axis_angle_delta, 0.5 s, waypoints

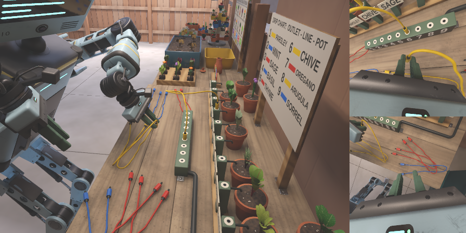R 403 -344 1066, 38 25 -89, 55 -83 1, 27. L 542 -14 919, 56 22 -80, -29 -85 -44, 14. Base. Camera 691 -724 1370, -9 86 -50, 99 11 2

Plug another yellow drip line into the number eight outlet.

right position: 0.0 0.0 0.0
left position: 5.2 -6.1 0.8; rotation: -0.83 -0.40 0.40 30.3; gripper: 0.0
base: 0.0 0.0 0.0
